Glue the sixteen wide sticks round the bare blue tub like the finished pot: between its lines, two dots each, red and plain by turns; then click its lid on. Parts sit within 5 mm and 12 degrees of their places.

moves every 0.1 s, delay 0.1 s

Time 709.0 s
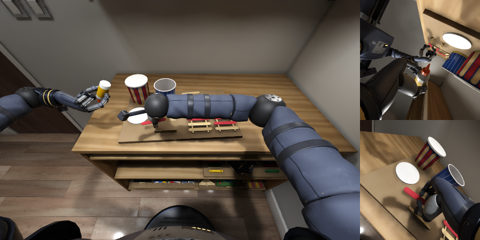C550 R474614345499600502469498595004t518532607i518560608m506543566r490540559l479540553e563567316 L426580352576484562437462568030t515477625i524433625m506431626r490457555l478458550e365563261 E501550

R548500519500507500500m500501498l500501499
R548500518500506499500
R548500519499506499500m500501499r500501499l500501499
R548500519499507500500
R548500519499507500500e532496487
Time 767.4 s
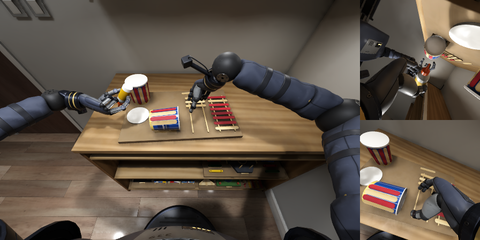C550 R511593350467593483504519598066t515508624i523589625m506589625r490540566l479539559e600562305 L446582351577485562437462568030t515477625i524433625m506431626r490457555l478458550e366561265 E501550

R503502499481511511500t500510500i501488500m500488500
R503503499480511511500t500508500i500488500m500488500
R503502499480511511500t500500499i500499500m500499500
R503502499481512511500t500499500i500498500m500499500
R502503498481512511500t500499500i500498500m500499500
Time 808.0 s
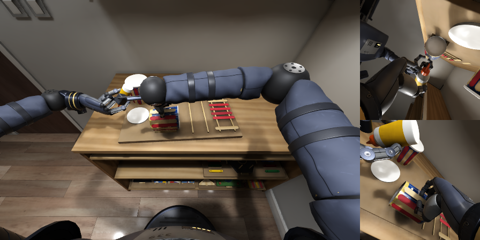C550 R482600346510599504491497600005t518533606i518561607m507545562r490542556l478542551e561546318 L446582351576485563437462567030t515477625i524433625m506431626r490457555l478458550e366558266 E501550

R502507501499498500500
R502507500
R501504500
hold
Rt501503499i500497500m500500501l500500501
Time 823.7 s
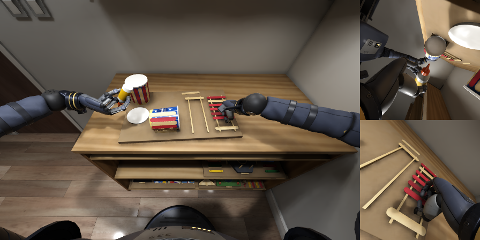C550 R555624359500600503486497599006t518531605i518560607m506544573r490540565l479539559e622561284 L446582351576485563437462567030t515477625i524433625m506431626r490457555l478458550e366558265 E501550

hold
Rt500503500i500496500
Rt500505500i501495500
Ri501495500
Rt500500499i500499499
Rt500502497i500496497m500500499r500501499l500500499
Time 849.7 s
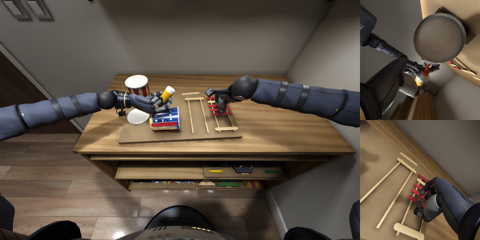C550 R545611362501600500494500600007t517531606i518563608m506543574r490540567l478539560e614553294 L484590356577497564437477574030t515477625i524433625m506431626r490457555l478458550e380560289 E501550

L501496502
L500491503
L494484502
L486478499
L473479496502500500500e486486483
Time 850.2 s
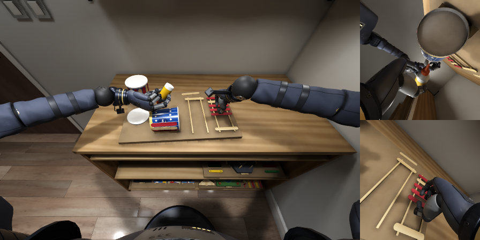C550 R545611362501600500494500600007t517531606i518563608m506543574r490540567l478539560e614553294 L483585357577497564437477574030t515477625i524433625m506431626r490457555l478458550e379559289 E501550

R498499501 L460484494505500500500e482490475
R492500511500499500500 L453494492507500500500e480496469
R483501522500498500500 L452504492508500501500e483502470
R476502533501498500500 L452509493508500501500e486502473
R471503540502497500500 L454509493508500500500
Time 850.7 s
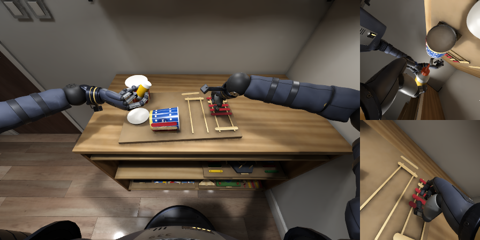C550 R540611368501600500493500600007t517531606i518563608m506543574r490540567l478539560e610553298 L460581353577491564437469571030t515477625i524433625m506431626r490457555l478458550e370555276 E501550

R469503543502497500500 L464506493507500500500
R469503543501497501500 L475504495505500500500
R471509540501497501500e458505521 L488502497
R475516536502497500500
R484521523
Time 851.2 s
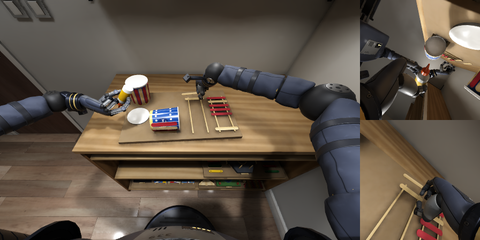C550 R524615391500600501487499599007t517531606i518563608m506543574r490540567l478539560e589555311 L446583350577485562437462568030t515477625i524433625m506431626r490457555l478458550e366556266 E501550

R494523509
R500514501501500501500 L501499500
R501505499
hold
hold
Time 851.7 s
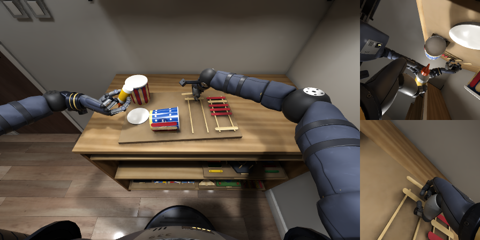C550 R521622395500600502486498599007t517531606i518563608m506543574r490540567l478539560e581560314 L446583351577485562437462568030t515477625i524433625m506431626r490457555l478458550e366556267 E501550

hold
hold
hold
R500505500
R500509501
R500509500
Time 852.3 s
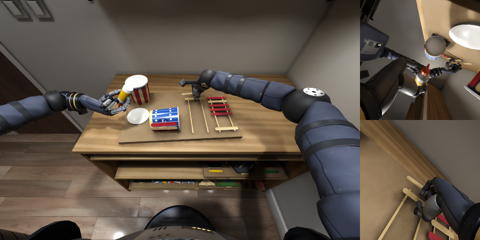C550 R521623395500600503486497599007t517531606i518563608m506543574r490540567l478539560e581561314 L446583351577485562437462568030t515477625i524433625m506431626r490457555l478458550e366556267 E501550

R500505500
hold
hold
Rt500504500i501496500
Rt500505500i501495500
Ri501495500
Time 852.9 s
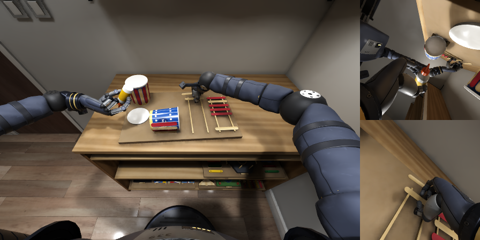C550 R521625395500600502486497599006t518532606i518562608m506543574r490540567l478539560e581562313 L446583351577485562437462568030t515477625i524433625m506431626r490457555l478458550e366556267 E501550

Rt500499499i500498499r500500499
Rt500502498i500496497m500500498r500500498l501500498
Rt501504497i501495497m500500497r500500497
R500498499i501496498m500500497r500500497l501500497
R500487498t501506498i501495498m500500497r500500497
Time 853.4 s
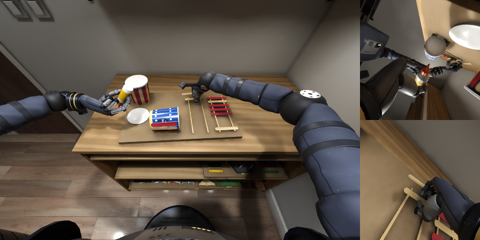C550 R521625395500600502486497599005t517532607i518560608m506544573r490540565l479539558e581562313 L446583351577485562437463568030t515477625i524433625m506431626r490457555l478458550e366556267 E501550

R500474494501500499500m500500497r500500497l500500498
R499467479504500499500m500500497r500500497l500500498e519481495
R499466463506500500500t500505497m500500497r500500497l500500498e528480491
R499469455506500500500e530484488
R499471453506501500500m500500497r500501497l500501498e526485488
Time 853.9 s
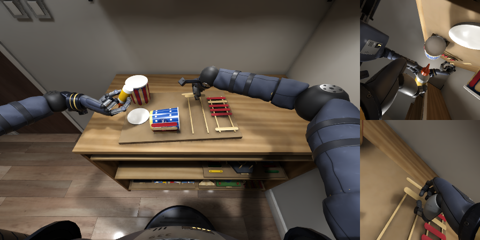C550 R520613386500600508486492599004t518533607i518560608m506544568r490540560l479540555e589555311 L446583351577485562437463568030t515477625i524433625m506431626r490457555l478458550e367556267 E501550

R497471454506501500500
R495472453506500500500m500500497l500501498
R488478452508500499500m500501498r499501499l500501498
R481484452511501499500e495494503
R472492454513501499500
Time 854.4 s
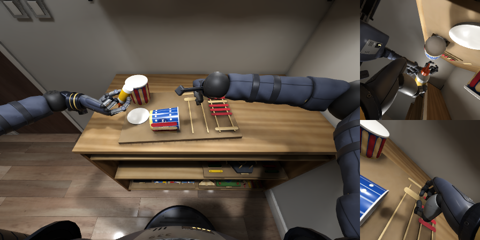C550 R517597362501598522486478597005t518533606i518560608m506544564r490541557l478541552e599549306 L446583351577485562437462568030t515477625i524433625m506431626r490457555l478458550e366556267 E501550

R465499457514501499500m500501499r500501499
R459504462515501499500
R455508467515501499500e439512522 Le500500499
R452511476514501499500e432514517
R453513485512501499500e435516510
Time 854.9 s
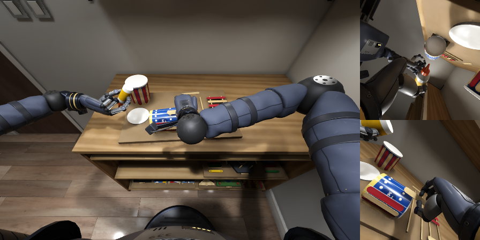C550 R498596341503588547488453588005t518533606i518560608m506545562r490542556l478541551e578553315 L446583351577485562437463568030t515477625i524433625m506431626r490457555l478458550e366556267 E501550

R466516496508501500500e456515504
R482517504505500500500e478509501
R494511505e492504500
Re500502500
hold
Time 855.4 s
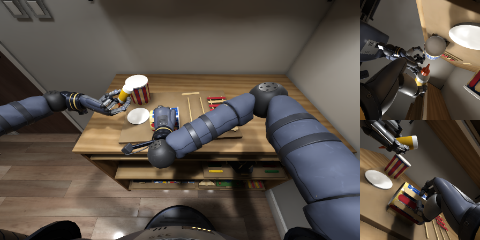C550 R483604339504580559488441580005t518533606i518560608m506545562r490542556l478541551e557559318 L446583351577485562437463568030t515477625i524433625m506431626r490457555l478458550e366556266 E501550

hold
hold
hold
R501502501501499499500
R500505502502498499500
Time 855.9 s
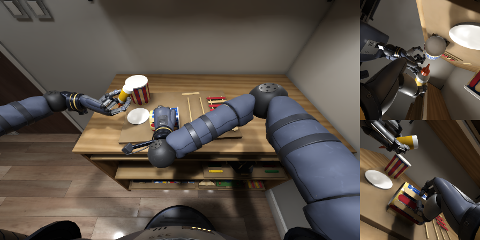C550 R483604339504581559488442580005t518533606i518560608m506545562r490542556l478541551e558559318 L446583351577485562437463568030t515477625i524433625m506431626r490457555l478458550e366556267 E501550

R500505502
R500503501
R500501501
hold
hold
hold
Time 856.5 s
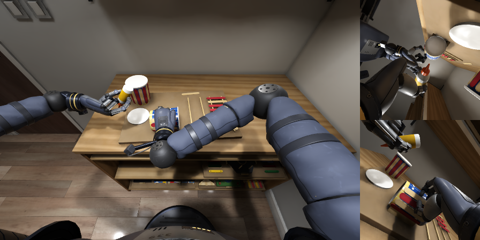C550 R483605340503579561486440579005t518533606i518560608m506545562r490542556l478541551e558560318 L446583351577485562437462568030t515477625i524433625m506431626r490457555l478458550e366556267 E501550

hold
Rt500504499i501496498r500501500
Rt500501499i500499499
Rt500499500i500501500r500499500
Rt500497500i500502500r500499500
Rt500496500i500504500
Ri499504500m500499504r500500503l500500502
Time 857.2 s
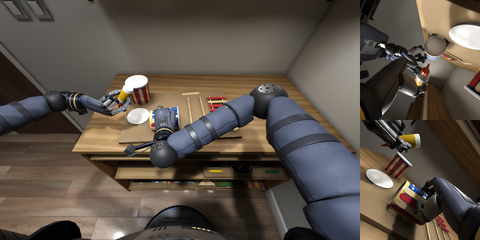C550 R483606340503580561486440579008t518531606i519562608m506545562r490542556l478541551e558560318 L446583351577485562437463568030t515477625i524433625m506431626r490457555l478458550e366556267 E501550

Rm500498507r500499504l500499503
Rm500498507r500497504l501498506
Rm500500506r500499505
R500498498m500500505r500500504l500500503
R501495496r500501503l500500502
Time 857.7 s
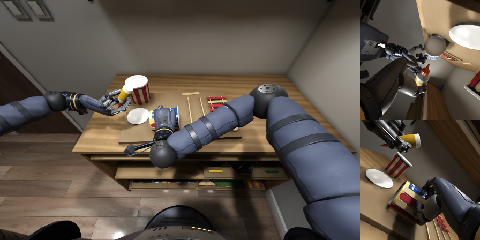C550 R483606340503580561486440579011t518529606i518565608m506543571r490540563l479539557e558560318 L446583351577485562437463568030t515477625i524433625m506431626r490457555l478458550e366556267 E501550

R505488492498500500500r500500502l500500502
R512483492494500500500r500500502
R525484498489500500500e532486498
R536488506484500501500t499501500i500499499e549484494
R543493511482499501500t500503499i501497498r500500499e560487488
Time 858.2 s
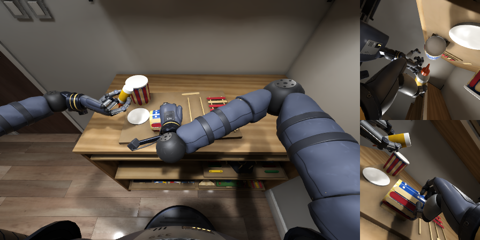C550 R491600338503586551486450586011t518529606i518565608m506543574r490540566l478539559e566557317 L446584351577485562437463568030t515477625i524433625m506431626r490457555l478458550e367556267 E501550

R546497514483499501500t500502500i500498500r500500501e563490482 Le500502500
R547503518486500501500t500502500i500498500r500500499e558495478
R547509522489500501500t500503499i500496499m500500497r500500497l501500498e552498475
R547513524491500501500t500500501i500501500m500500501r500500501l501500500e547500473 Le500497501
R547514524492500501500t500499501i500501501r500500502
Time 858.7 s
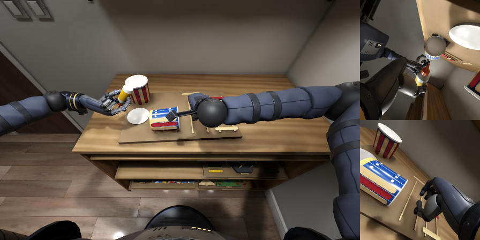C550 R516601346501597526486475596005t518532606i518561607m506543572r490540564l479539558e597552307 L446583351577485562437463568030t515477625i524433625m506431626r490457555l478458550e366556266 E501550

R546515524492500500500i500502501r500500502
R546515524492499500500t500499500
R546514525492499500500
R545515524492500501500e518498482
R542520522492500501500e512500487
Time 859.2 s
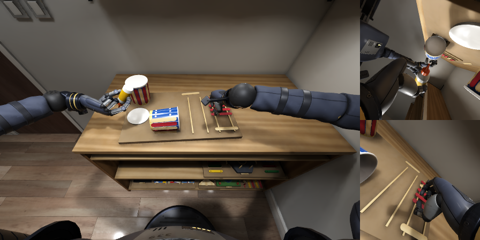C550 R541609359500599510486490598008t518531607i518564608m506543574r490540566l479539559e615553293 L446583351577485562437462568030t515477625i524433625m506431626r490457555l478458550e366556267 E501550

R536524520494500500500e507505492
R523527512497500500500e503508496
R509525504499500500500
R501514500
R499504499
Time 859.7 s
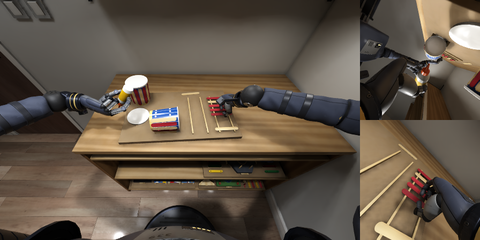C550 R554622366500600502485498599008t518531606i518564608m506543575r490540566l479539559e618556289 L446583351577485563437462568030t515477625i524433625m506431626r490457555l478458550e366556267 E501550

hold
hold
hold
R500505500
R500510500
R500509500500501500500
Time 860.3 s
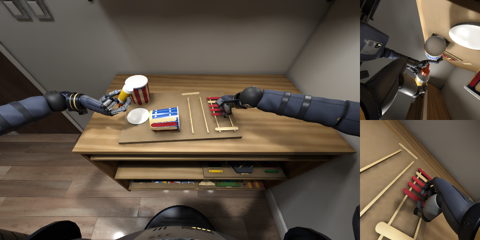C550 R554623366500600503486497599008t518531606i518564608m506543575r490540566l479539559e618557290 L446583351577485562437462568030t515477625i524433625m506431626r490457555l478458550e366556267 E501550

R500505501
R500502500
hold
Rt500504500i500495500
Rt500505500
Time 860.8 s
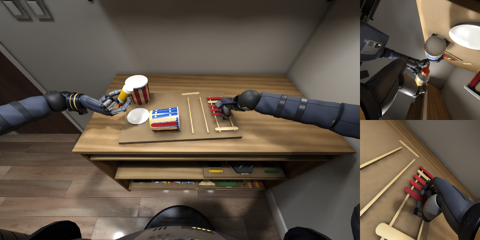C550 R554626366500600503486497599008t518531606i518564608m506543575r490540566l479539559e618558290 L446583351577485562437463568030t515477625i524433625m506431626r490457555l478458550e366556267 E501550

Ri501495500
Rt500499499i500498499
Rt500501498i500496497m500500498r500500498l500500499
Rt501504497i501495496m500500497r500500497l500500497
R500498500i501496498m500500497r500500497
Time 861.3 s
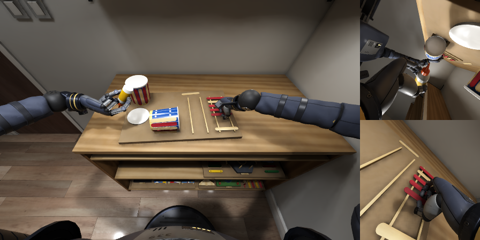C550 R554626366500600503486497599005t517532606i518560608m506543574r490540566l479539559e618558290 L446583351577485562437462568030t515477625i524433625m506431626r490457555l478458550e366556267 E501550

R499487499i501495498m500500497r500500497l500500497
R495474497t500505498m500500497r500500497
R484465492502500500500m500500497r500500497l501501498
R473462485503500499500m500500497r500500497l501501498e495483507
R467463481502500499500
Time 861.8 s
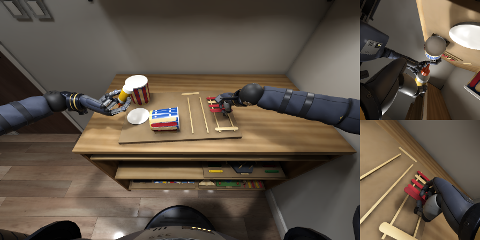C550 R550616364500600504487496599004t518532607i518560608m506543569r490540561l479540555e618555290 L446583351577485562437462568030t515477625i524433625m506431626r490457555l478458550e366556267 E501550

R464465481502500499500m500500497r500501497l500500498
R463467481503500499500
R461470481503501499500m500500497l500501498
R457478482504501499500e472487523
R452487482504500499500m500501498r499501499l500501499e464487526
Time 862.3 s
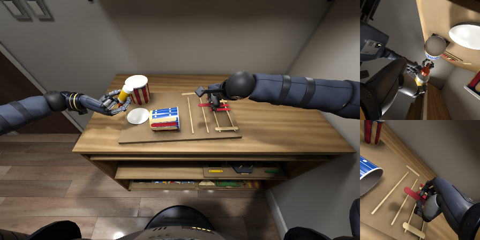C550 R531597354502600509487491599004t518532607i518560608m506543565r491541557l479541552e610546298 L446583351577485562437462568030t515477625i524433625m506431626r490457555l478458550e366556267 E501550

R449494483504500498500
R449499485505501498500
R449503486505501499500m500501500r500502499
R448505488505500499500e445502521
R448507490505500499500e443502517
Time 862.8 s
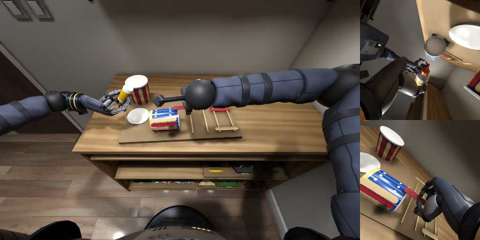C550 R507594346504598517488483598005t518532607i518560608m506544563r490542556l478542551e586544312 L446583351577485563437463568030t515477625i524433625m506431626r490457555l478458550e366556267 E501550

R452510493505501499500e446506512
R466514497504501499500e462508507
R482516501
R494511501
hold
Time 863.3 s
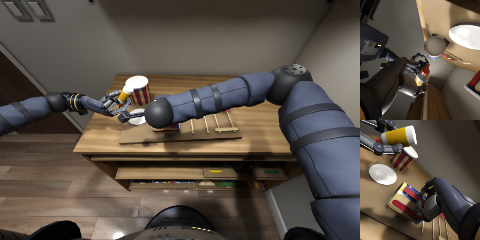C550 R483602343507597525489476596005t518532607i518560608m506545563r490543556l478542551e563548318 L446584351577485562437463568030t515477625i524433625m506431626r490457555l478458550e367556267 E501550

hold
hold
hold
hold
hold
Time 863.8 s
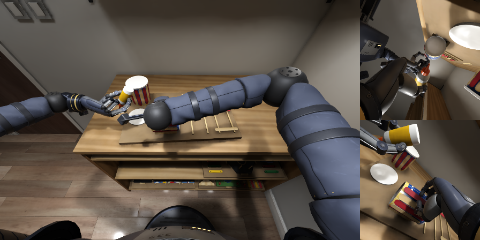C550 R483603343507597525489476596005t518532607i518560608m506545563r490543556l478542551e562549318 L446584351577485562437463568030t515477625i524433625m506431626r490457555l478458550e366556267 E501550

hold
R501501501499498499500
R501502502498496498500
R501503502498497499500
R501503501
R500503500
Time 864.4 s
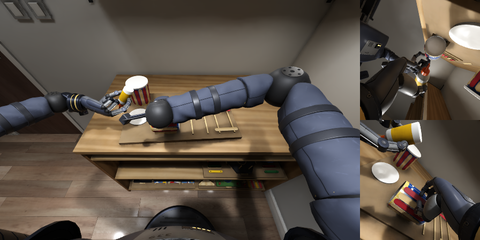C550 R483603344507597523484478596005t518532607i518560608m506545563r490543556l478542551e563549318 L446584351577485562437462568030t515477625i524433625m506431626r490457555l478458550e366556267 E501550

R500503500
R500502500
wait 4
Rt500504498i500497499
Rt500501499i500499499
Rt500499500i500501500
Rt500497500i500502500
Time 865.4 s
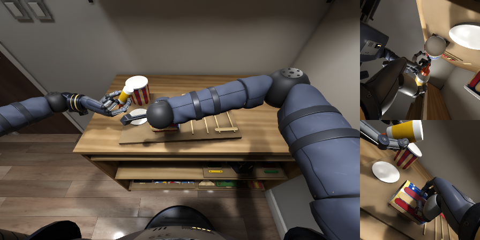C550 R483605344507597523484478596005t518532607i518560608m506545563r490543556l478542551e563549318 L446584351577485562437462568030t515477625i524433625m506431626r490457555l478458550e366556267 E501550

Rt500496501i500504500
Rt500497500
hold
R500500500i500502500m500499505r500499502l500499501
Rm500498507r500498506l501498505
